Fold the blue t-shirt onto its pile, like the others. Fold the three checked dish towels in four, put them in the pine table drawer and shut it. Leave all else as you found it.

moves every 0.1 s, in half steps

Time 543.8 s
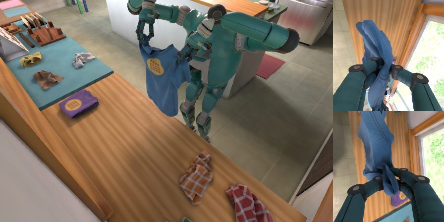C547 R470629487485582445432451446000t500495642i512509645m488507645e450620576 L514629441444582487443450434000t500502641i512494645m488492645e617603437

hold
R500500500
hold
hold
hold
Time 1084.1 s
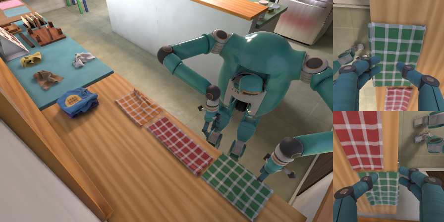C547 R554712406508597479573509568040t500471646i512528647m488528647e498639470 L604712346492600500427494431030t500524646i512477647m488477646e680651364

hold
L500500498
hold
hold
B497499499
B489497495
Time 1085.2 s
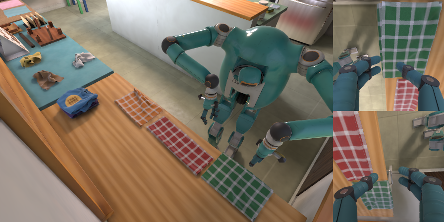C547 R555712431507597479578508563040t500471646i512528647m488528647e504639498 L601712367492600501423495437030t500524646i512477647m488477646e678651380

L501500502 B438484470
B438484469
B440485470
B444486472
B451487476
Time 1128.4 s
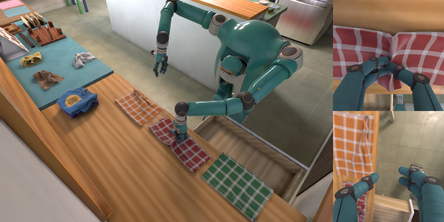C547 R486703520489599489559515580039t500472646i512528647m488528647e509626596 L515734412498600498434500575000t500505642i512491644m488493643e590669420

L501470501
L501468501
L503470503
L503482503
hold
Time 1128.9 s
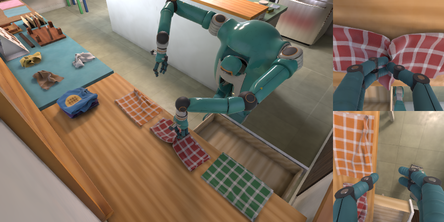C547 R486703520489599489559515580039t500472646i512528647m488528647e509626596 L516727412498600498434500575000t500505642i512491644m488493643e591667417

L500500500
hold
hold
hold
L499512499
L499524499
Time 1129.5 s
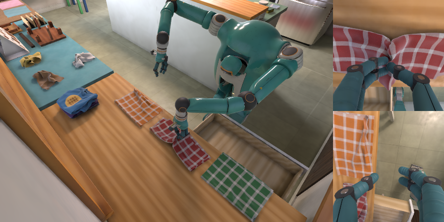C547 R486703520489599489559515580039t500472646i512528647m488528647e509626596 L516729412498600498434500575000t500505642i512491644m488493643e591667417

L499528499
L499526499
L499526499
L500526500
L500526497
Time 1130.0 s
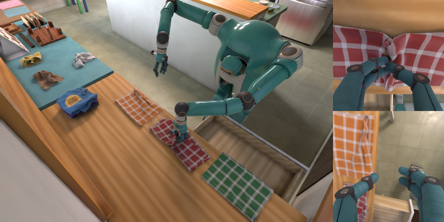C547 R486703520489599489559515580039t500472646i512528647m488528647e509626596 L515736411498600498434500575000t500505642i512491644m488493643e590669420

L499526499
L499526499
L499526499
L500516497
hold
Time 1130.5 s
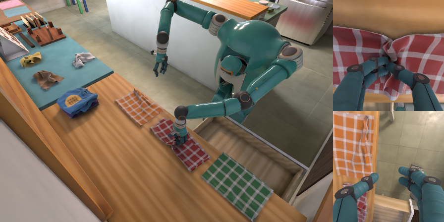C547 R486703520489599489559515580039t500472646i512528647m488528647e509626596 L515741411498600498434500575000t500505642i512492644m488493643e589671422

hold
hold
L500502500
hold
L500504500
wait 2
L499502501t500482489i500517492m500515493
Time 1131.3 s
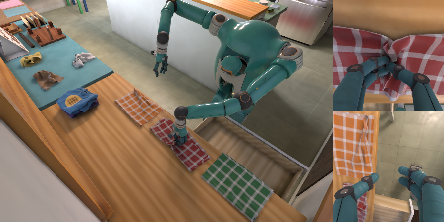C547 R486703520489599489559515580039t500472646i512528647m488528647e509626596 L515742411498600498434500575000t500505642i512492644m488493644e589671422

Lt500487493i500512495m500511496
L500502500t500490495i500510496m500508497
Lt500492496i500508497m500506498
L500504500t500494498i500506498m500504499
L500504500t500496499i500504499m500502500
L500504500t500498499i500503499m500501500
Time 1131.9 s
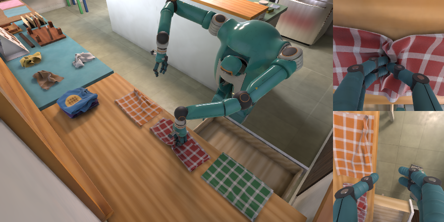C547 R486703520489599489559515580039t500472646i512528647m488528647e509626596 L515743411498600498434500575000t500506643i512491645m488492645e589671423

Lt500499500i500502499m500501500
L500504500t500501501i500501500m500500501
Lt500502501i500500501m500499501
Lt500502501i500499501m500499501
hold
Lt500501501m500498501
L500496500t500503501i500498500m500497501
L500492500t500505501i500496500m500495501
Lt500507501i500495501m500494501
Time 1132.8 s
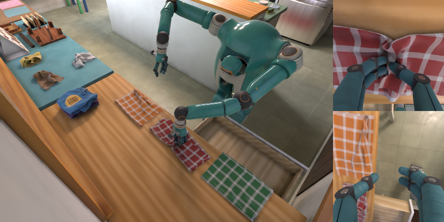C547 R486703520489599489559515580039t500472646i512528647m488528647e509626596 L515742411498600498434500575003t500510645i512490646m488490646e589671423

L500496500
hold
L500498500t500504500i500496500m500496500
L500500500t500504500i500496500
L500502500i500496500
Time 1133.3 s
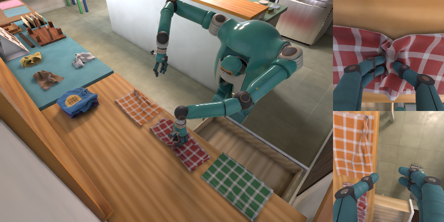C547 R486703520489599489559515580039t500472646i512528647m488528647e509626596 L515742411498600498434500575016t500517646i512484647m488484646e589671422

L500504500
L500504500t500504500i500496500m500496500
L500504500i500496500
L500504500
L500504500
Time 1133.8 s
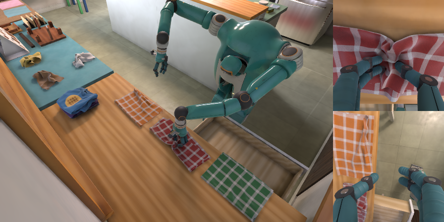C547 R486703520489599489559515580039t500472646i512528647m488528647e509626596 L515742411498600498434500575025t500522646i512479647m488479646e589671423

Lt500504500i500496500m500496500
L500502500t500505500i500496500
L500504500t500505500i500495500
L500504500t500505500
L500504500t500508500i500493500m500494500
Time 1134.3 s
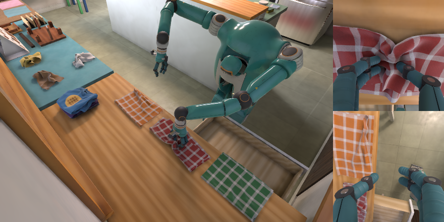C547 R486703520489599489559515580039t500472646i512528647m488528647e509626596 L515743411498600498434500575031t500525645i512476646m488477646e589671423

Lt500509501i500493501m500493501
Lt500509501i500492501m500493501
Lm500494501
Lt500506501
L501502499t500503501i500498501m500498501
Lt500494499i500505499m500505499
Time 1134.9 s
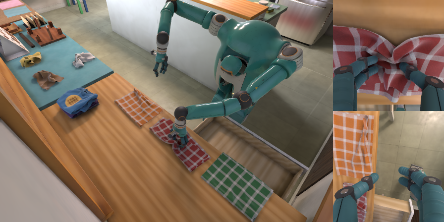C547 R486703520489599489559515580039t500472646i512528647m488528647e509626596 L515743411498600498434500575042t500531645i512471646m488472646e589671423

Lt500486497i500511498m500511498
Lt500481494i500515496m500515496
Lt500488497i500510498m500510498
Lt500496500i500505500m500505500
Lt500502502i500500501m500501501
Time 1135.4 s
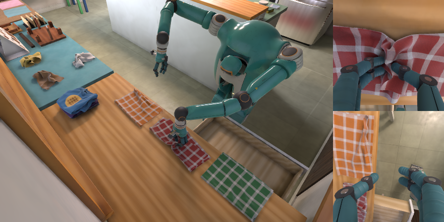C547 R486703520489599489559515580039t500472646i512528647m488528647e509626596 L515743411498600498434500575012t500514641i512485644m488485644e589672423

Lt500503503i500499502m500499502
Lt500503502
Li500499501
Lt500502501
Lm500499501
L500496500t500502501i500498501m500498501
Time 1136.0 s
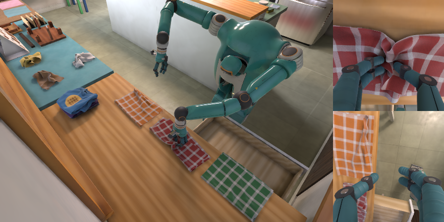C547 R486703520489599489559515580039t500472646i512528647m488528647e509626596 L515743411498600498434500575017t500518644i512483646m488485646e589671423

L500484500t500505501i500495501m500494501
L500476500t500508501i500492501m500491501
L500476500501498501500t500511500i500489500m500488500
L501480501t500506500i500493500m500493500
L501486501500500500500t500507500i500492500m500492500
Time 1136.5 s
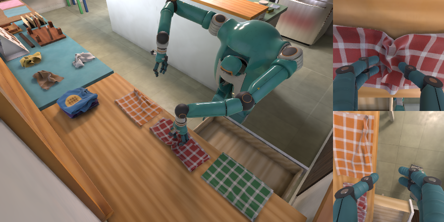C547 R486703520489599489559515580039t500472646i512528647m488528647e509626596 L515737411497600498433500575038t500529645i512473647m488473647e590670420

L499490501t500506500i500494500m500494500
L500490500t500506500i500494500m500494500
L500490500t500506500i500494500m500494500
L500490500m500495500
L500492500t500506500i500494500m500494500
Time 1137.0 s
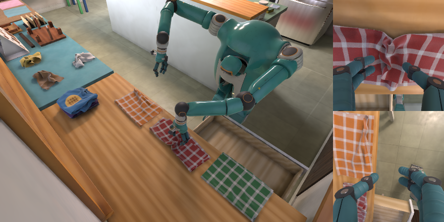C547 R486703520489599489559515580039t500472646i512528647m488528647e509626596 L515735411497600498434500575055t500537645i512464647m488464647e590669419

L501494501
L501494501t500505500i500494500m500495500
L501494501i500496500m500496500
Lt500505500i500495500m500495500
L501496501m500496500
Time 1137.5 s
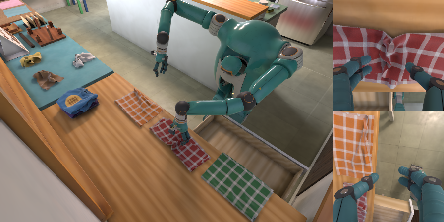C547 R486703520489599489559515580039t500472646i512528647m488528647e509626596 L516733411497600498434500575069t500544645i512457647m488458647e591668418

Lt500505500i500495500m500495500
Lm500496500
L501500501
hold
hold
hold
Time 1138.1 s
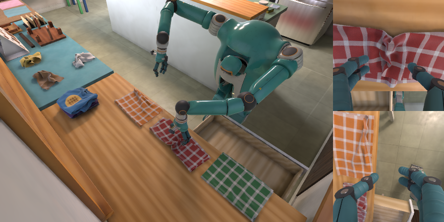C547 R486703520489599489559515580039t500472646i512528647m488528647e509626596 L516733412497600498434500575077t500547645i512454647m488453647e591668418

R500496465499502501500 L508492491500486500500t500499500i500501500m500501500
R500504429500504500500i500499500m500499500 L518484481500472503500t500497500i500503500m500503500
R501514416501506499500 L520482475500466503500t500492500i500506500m500506500
R501520416501506499500 L519482477501466501500t500497500i500503500m500503500
R501520422501506499500 L519482482501466501500t500494500i500505500m500505500
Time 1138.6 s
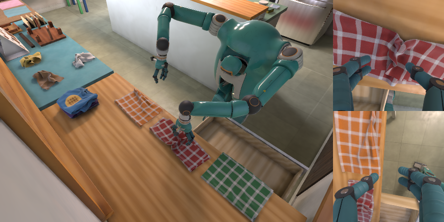C547 R486705504489599490562514577038t500472646i512527647m488527647e502630581 L520729407496600497418499558067t500542645i512458647m488457647e596668412

R501520428500506497500t500502500i500499500m500499500 L520484481501466501500t500487499i500511499m500511499
R503520429500506497500t500501500 L519488479501466501500t500496500i500503500m500503500
R503520429501506499500 L519490479501466501500t500491499i500508499m500508499
R503520435501506499500e494512432 L518494481501466501500t500505501i500498501m500498501
R503518440 L518496481501466501500t500503500i500499500m500499500
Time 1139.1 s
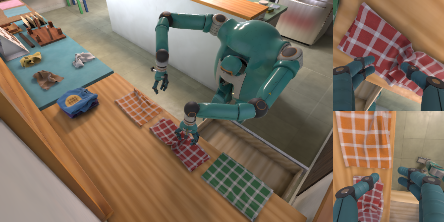C547 R487711485491599492566512574037t500473646i512526647m488526647e498635561 L525726402496600497404497528051t500533645i512465646m488465646e601669407

R505518442500504500500 L518496481501468501500t500504501
R505520445500504500500 L518498481501468501500t500500501i500501500m500501500e518512492
R503518446500504500500 L518502481501468501500t500499500
R503518446499504499500 L516502479501470501500t500497500i500503500m500503500
R505518447 L515500481501470501500t500493499i500505500m500505500
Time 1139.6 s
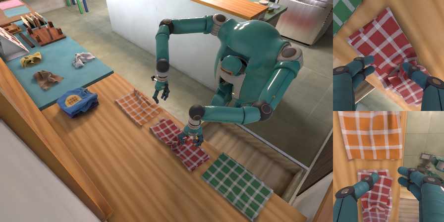C547 R487715469492599493569511571037t500473646i512526647m488526647e499640545 L530725397495600497400495498054t500536646i512465646m488465647e606671405

R505518450500502500500 L516502482501468501500t500497500i500503500m500503500
R505518450501504499500 L518502481501468501500t500492498i500506499m500506499
R504516452501504499500 L516502479501468501500t500500501i500500501m500501500
R505516453500504500500 L515504481501470501500t500497500i500503500m500503500
R505516456500504500500 L515506481501470501500t500501501i500500501m500499501
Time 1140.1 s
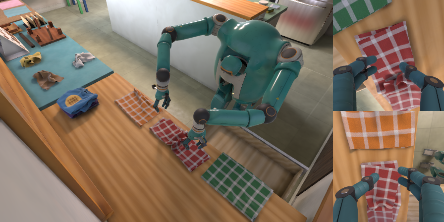C547 R489720456493600494571509569037t500473646i512526647m488526647e503645531 L534726391495600497405494469044t500530645i512469647m488470646e611673402

R505518459 L515504481501468501500t500496499i500503499m500503500
R505516459500504500500 L515506481501468501500t500499500i500503500
R505516462 L516508482501468501500t500495499i500504499m500504499
R506516464499504499500 L515508484501468501500t500499500i500503500m500503500
R506516467 L513508482501470501500t500494499i500505499m500505499
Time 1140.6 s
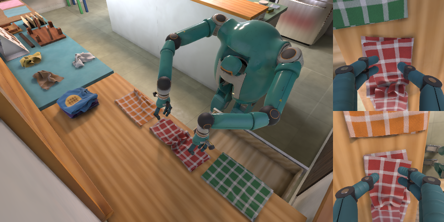C547 R490724446493600494573509567037t500473646i512526647m488526647e509649519 L538728387495600496417493444036t500527645i512473646m488473646e614674401

R506516470500504500500 L512510484501472501500t500501501i500501501m500501501
R503510481 L508508488501482501500
hold
Li500499500
hold
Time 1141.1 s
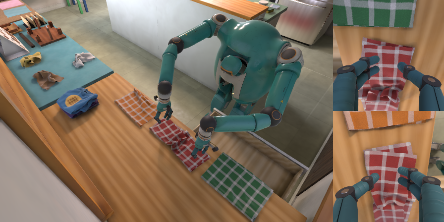C547 R491727441494600494575509566037t500473646i512526647m488526647e512651515 L540729384494600496428493431035t500527646i512474647m488474647e616675400

R500502500 L499502501
R500514500503500497500 L500512500501500499500
R497526500504500496500 L499522499501500496500
R497532500504500496500 L499528499503500494500
R499532499503498497500 L497526500
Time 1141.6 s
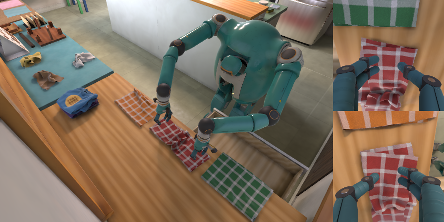C547 R490731441496600497575505566037t500473646i512526647m488526647e514655512 L540733384497600498427496431036t500527646i512474647m488474647e614676402

R499532499503498497500 L497526500503500497500
R497532500504500496500 L499526499503500497500
R497532500504500496500 L497526497501500496500
R497532500503500497500 L499524499501500496500
R500520500 L500514500
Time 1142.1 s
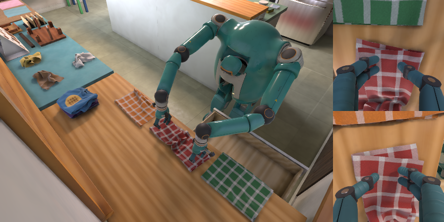C547 R490740441500600500575500566037t500473646i512526647m488526647e521661506 L539740384500600500427500431036t500527646i512474647m488474647e610677405

L499506501
R500500500500500500500
L500500500
R500500500
hold
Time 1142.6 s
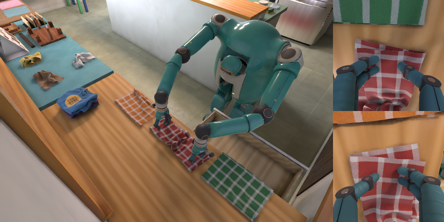C547 R490741441500600500575500567037t500473646i512526647m488526647e521662506 L539741384500600500427500431036t500527646i512474647m488474647e610677405

R499500499 L500502500
R500502500
R500504500 L500504500
L500504500
R500504500 L500504500
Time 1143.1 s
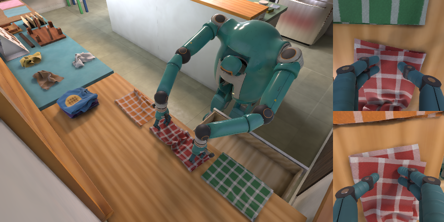C547 R490741441500600500575500566037t500473646i512526647m488526647e522662505 L539742384500600500427500431036t500527646i512474647m488474647e610677405

L500504500
L500504500
R500502500 L500504500
R500504500 L500504500
R500504500 L501504501
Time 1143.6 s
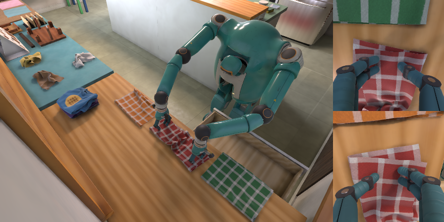C547 R490742441500600500575500566037t500473646i512526647m488526647e522662505 L539742384500600500427500431036t500527646i512474647m488474647e610678405

R499504501 L503504497
R493504505 L504504496
R490504507 L505504494m500499500
R490504507i500501500 L507504493
R492502506 L508504491
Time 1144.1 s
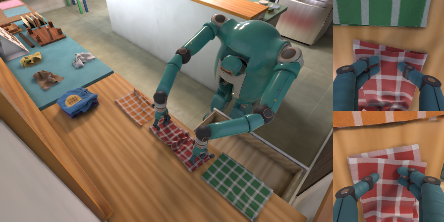C547 R489742442500600500575500567036t500473646i512526646m488526647e522663506 L540743383500600500427500431035t500527646i512474646m488475647e610678405

R490502507 L507504493
R489502506 L507504493m500499500
R488502508 L507502493
R490502507 L507502493
R490502507i500501501 L505502491
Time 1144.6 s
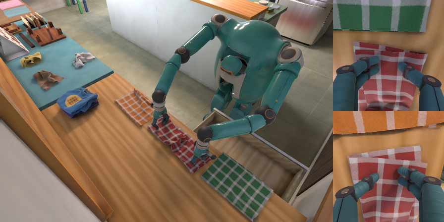C547 R487742444500600500575500566037t500473646i512526646m488526647e521663507 L541743382500600500427500431035t500527646i512474646m488474647e612678404

R490502507 L507502490m500499500
R490502507 L508504491t500501500
R490504507 L507504493t500501500
R490504507 L507502493t500500499
R488502508 L507504490t500500499i500499501
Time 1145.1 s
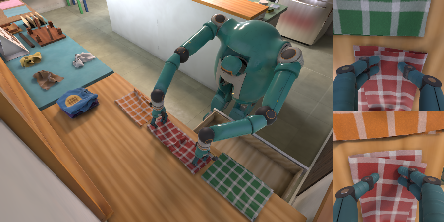C547 R485742445500600500575500567037t500473646i512527647m488526647e520663508 L543743380500600500427500431036t500527646i512474646m488474646e613678403

R488502508 L505504491
hold
L504504496t500500501i500499501
hold
Ri500499500
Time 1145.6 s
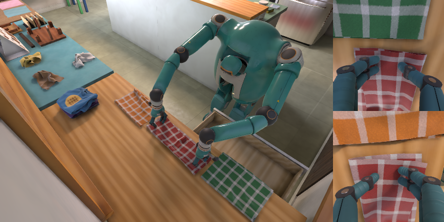C547 R484742447500600500575500566037t500473646i512527647m488526647e519663508 L543742379500600500427500431036t500527646i512474647m488474646e613678403

Lm500501500
Li500498501
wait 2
R497502503
R502502507500498500500 L507504504
R506502511500496500500 L513504509
R510502512500494500500 L516504512500502500500
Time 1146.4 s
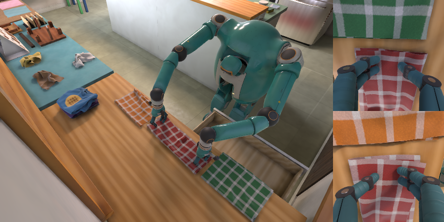C547 R484742448500600500573500568036t500473646i512525646m488526647e517662511 L545742381500600500427500432035t500527646i512475647m488475646e615678402

R512502514500494500500 L516504512i500496500m500499500
R512502514500494500500i500502501 L516504512
R510502512500494500500i500503501 L516504512
R510502512500494500500 L516502512500502500500i500496501
R512502514500494500500 L518504513
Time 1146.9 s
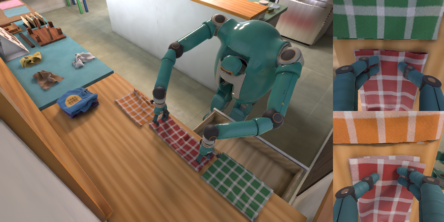C547 R488742451500600500569500572036t500473646i512525646m488526647e512661517 L549742384500600500426500433036t500527646i512474646m488474646e620681401

R512502514500494500500i500504501 L518504513
R510502512500496500500 L516504512
R510502512500496500500 L515504514501502499500
R512502514500494500500i500504501 L515504514
R512502514500494500500 L515504514
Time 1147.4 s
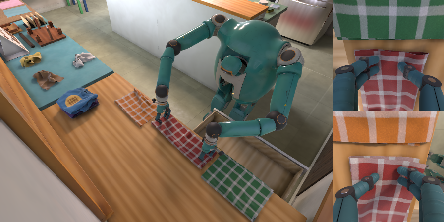C547 R491742455500600500566500575036t500473646i512526647m488526647e509659522 L552742388500600500426500433036t500527646i512474646m488474646e625682399

R510502512500494500500 L516504512t500500499
R510502512i500504500 L518504513500502500500
R512502514500498500500 L518504513
R511502515500498500500 L518504513i500497502
R510502512 L515504514i500498501
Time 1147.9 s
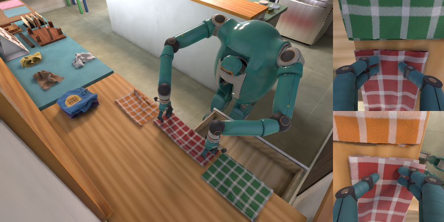C547 R494742458500600500564500577037t500473646i512527646m488526647e506658527 L556742391500600500425500434036t500527645i512474646m488474646e630684399

R510502512 L515504514t500495499i500503499m500504499
R510502512i500502501 L516504512t500500501i500499500m500500501
R510502512 L516504512m500499501
R510502512 L515502514t500502501i500496502
R512502514i500502501m500501500 L516504515
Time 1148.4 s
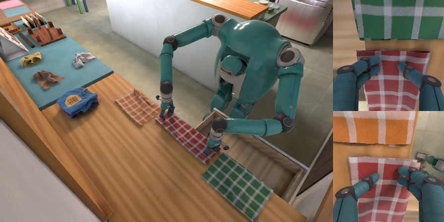C547 R497742462500600500563500577037t500473646i512527646m488526647e505657530 L560742395500600500425500434034t500527646i512476646m488475647e633685398

R512502511 L516504512i500496501m500497500
R507502507 L510504507i500496501
Li500495501
hold
Li500495502
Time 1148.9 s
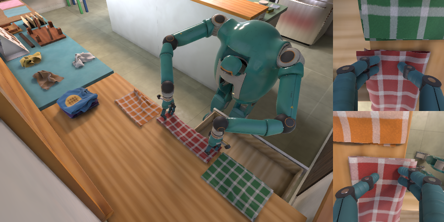C547 R498742463500600500563500577037t500473646i512527646m488526647e504657532 L561742396500600500425500434035t500527646i512475646m488474646e635685398

hold
Lt500501500i500495502
Ri500502501 Lm500500501
Lm500501500
Li500494501
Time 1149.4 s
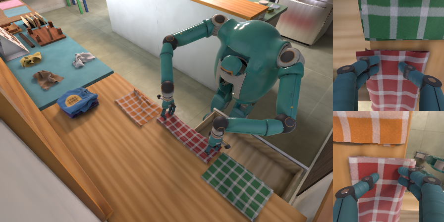C547 R498742463500600500564500577037t500473646i512526647m488526647e504657532 L561742396500600500425500434036t500528646i512475647m488473647e635685398

hold
hold
R499502499500500500500
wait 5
R497502500
R496502504 L497504503i500496501 B499500502
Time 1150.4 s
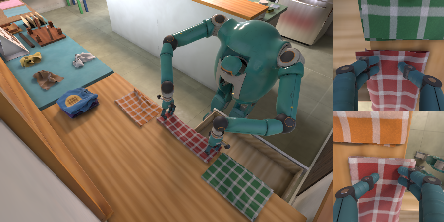C547 R498742463500600500564500577037t500473646i512526647m488526647e504657532 L561742396500600500425500434037t500528646i512474647m488474646e635685398

R492502509500502500500i500502501 L490504505500502500500 B499501505
R488502513500504500500 L482504508500504500500 B498502508
R482502519500504500500 L475504509500504500500 B498502511
R479502525500506500500 L469504512500506500500 B497503514
R475502529499508501500 L462504516500508500500 B496504517
